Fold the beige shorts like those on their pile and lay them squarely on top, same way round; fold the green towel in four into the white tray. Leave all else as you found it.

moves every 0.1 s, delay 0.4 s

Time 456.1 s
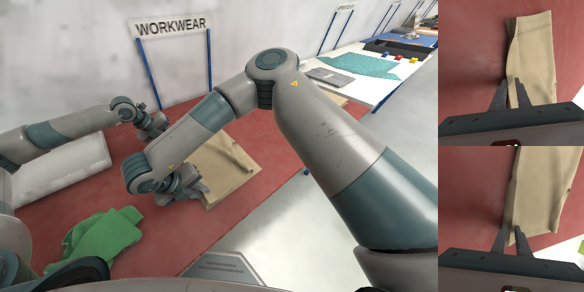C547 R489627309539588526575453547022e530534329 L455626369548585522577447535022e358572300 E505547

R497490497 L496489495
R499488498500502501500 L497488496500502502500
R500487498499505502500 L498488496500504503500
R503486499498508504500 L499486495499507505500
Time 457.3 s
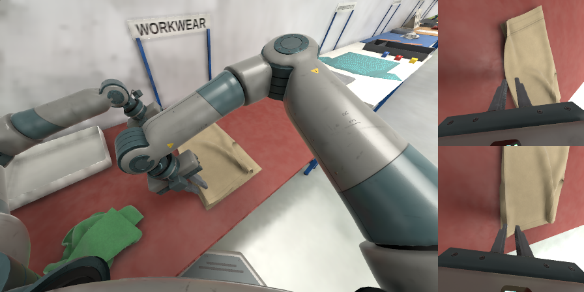C547 R489614308534593516587462533036e542528331 L452614364541590513588457522022e359565304 E505547

R518487508498516508500 L506487486498513510500
R517490507498516508500 L506490486499514509500
R517494506499517507500 L506494486500516508500
R516497505500519506500 L507496487501518507500
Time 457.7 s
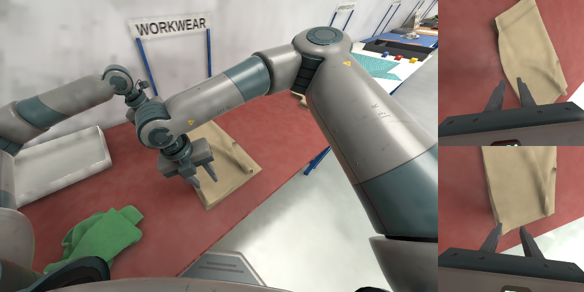C547 R494608311527596507594472518050e557526333 L453608361532595505594468509050e364561310 E505547

R516499505502521504500e528497497 L508499486502520505500
R516499505502522503500 L508499486502521504500e508496508
R517499505503523502500 L509499486503522503500
R517499504503523503500 L509499486503522503500
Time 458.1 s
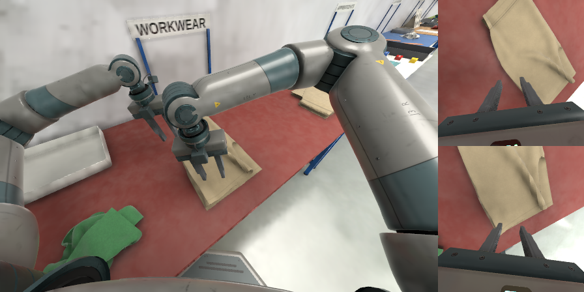C547 R500605314518598501598482499050e570527333 L454605356522598500597478491050e369559315 E505547

R518500504503522503500 L510500485503521503500
R518500503503522503500 L510500485503521503500
R517500503503522502500 L511500485503521503500
R517501502503522502500 L511500484503521503500
